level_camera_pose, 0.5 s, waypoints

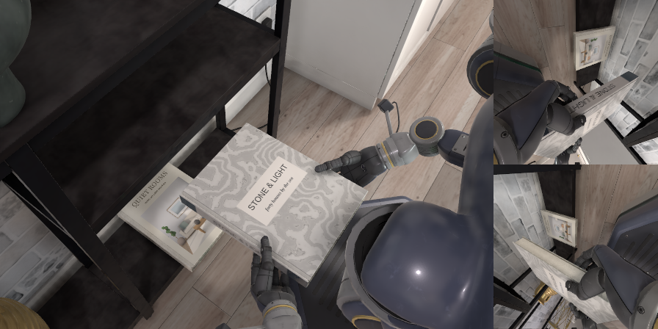R 158 769 470, -93 -12 -33, -18 97 14, 26, tips 18 28 124, 19 71 126, 3 68 126, -13 64 121, -27 61 109. L 37 768 303, 3 -13 99, 20 -97 -13, 27, tips 19 -29 124, 20 -72 125, 4 -69 125, -13 -66 121, -27 -63 109. Camera 1189, 0 84 54, 100 0 0
R539692368407488467482597514026t500500500i500500500m500500500r500500500l500500500 L509692326503487599520403487027t500500500i500500500m500500500r500500500l500500500

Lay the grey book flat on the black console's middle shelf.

R542688366407485466479597515011t490532485i501474491m502487496r501497499l500501500 L513688325503485599521403485012t491468485i500525492m501512496r500504499
